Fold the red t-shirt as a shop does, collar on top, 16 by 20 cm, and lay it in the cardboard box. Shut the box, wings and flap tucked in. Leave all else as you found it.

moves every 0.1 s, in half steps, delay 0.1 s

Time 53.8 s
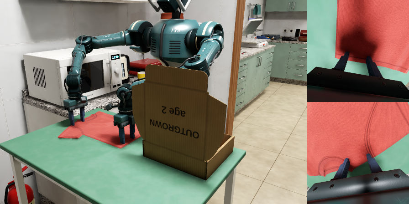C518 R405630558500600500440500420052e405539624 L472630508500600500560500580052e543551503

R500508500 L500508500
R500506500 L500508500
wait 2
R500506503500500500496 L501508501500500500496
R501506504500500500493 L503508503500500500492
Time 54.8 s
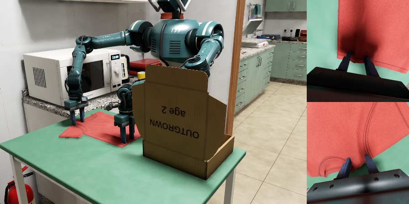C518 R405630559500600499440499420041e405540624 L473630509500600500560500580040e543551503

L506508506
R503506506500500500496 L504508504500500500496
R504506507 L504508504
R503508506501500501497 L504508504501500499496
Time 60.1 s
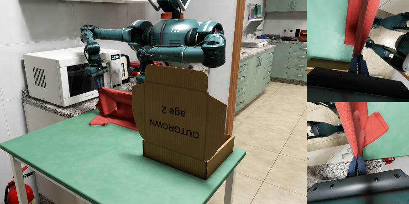C518 R429595591508599511441513421004e404526656 L497594541508599511559486580004e556534496

L499500499
hold
hold
hold
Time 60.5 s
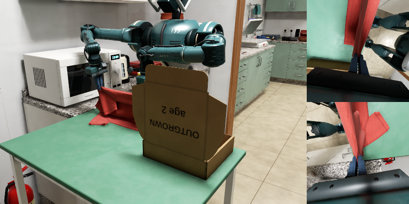C518 R429594591508599511441514421004e404525655 L497594541509599511559486579004e556535496

hold
hold
hold
hold
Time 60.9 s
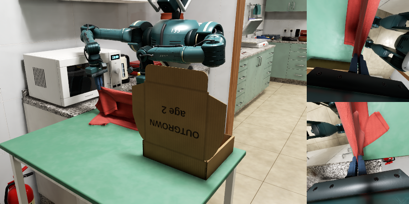C518 R429594591508599511441514421004e404525655 L497594541508599511559486579004e556535496

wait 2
R500508500501500499500 L500508500
R500518500 L500518500501500499500
R500522500503500500500 L500522500
R499520499504500499500 L499520499503500497500
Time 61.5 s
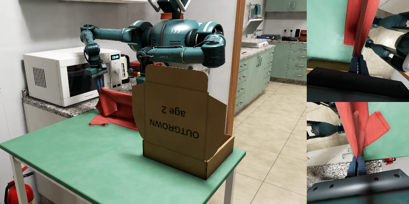C518 R429597591509599512441515421004e404526654 L497597541509599512559485579004e556536496

R494520491503500497500 L496520493
R489520486503500497500 L492520486503500497500
R486520483503500497500 L487520482503500497500
R486520480503500497500 L486522480503500497500
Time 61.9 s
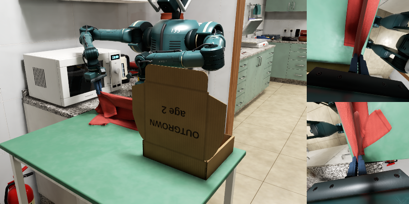C518 R427601589510598514441518421004e403527650 L495601539511598514559482579004e555539497

R487522482503500497500 L486522483503500497500
R487522482504500499500 L486520483504500499500
R486520483504500499500 L487520482
R486520483503500497500 L487520482501500499500
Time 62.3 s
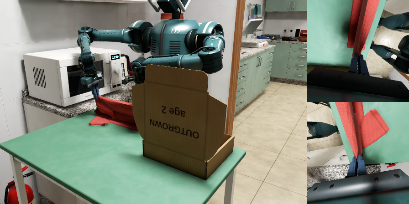C518 R424607584512598517441521422004e403529644 L492606534512598516558480579004e554542497

R485520482503500497500 L487520482503500497500
R486520480503500497500 L486520483503500497500
R487520482504500499500 L486522483503500497500
R487520482504500499500 L487522482
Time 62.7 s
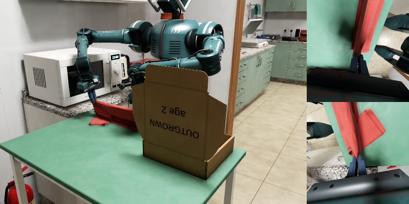C518 R421611580514597520442525422004e403531638 L489611531514597518558477578004e551544498

R487522482504500496500 L487520482501500499500
R486520480e502504473 L486520480501500499500
R485520482503500497500 L486522480503500497500e486504506
R485520482504500499500 L487522482
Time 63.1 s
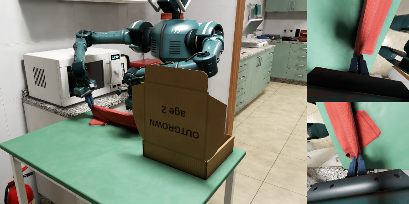C518 R418615577516596522442527423004e403533632 L486615527515597519558475578004e549546499

R486522483506500497500 L486520480503500500500
R487522482 L486520480503500500500
R486520480503500497500 L485520482501500499500
R486520480503500497500 L486520483501500499500
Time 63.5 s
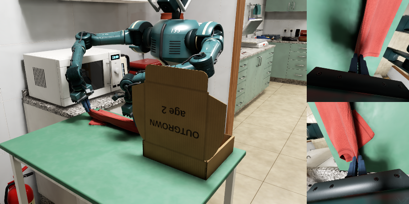C518 R415620572518595525443531424004e404536625 L483620522516596522557473577004e546548501

R486516483504500499500 L489518483501500499500
R487514484 L489514483
R489512483501500499500 L487512484
R489512486503500497500 L487512484
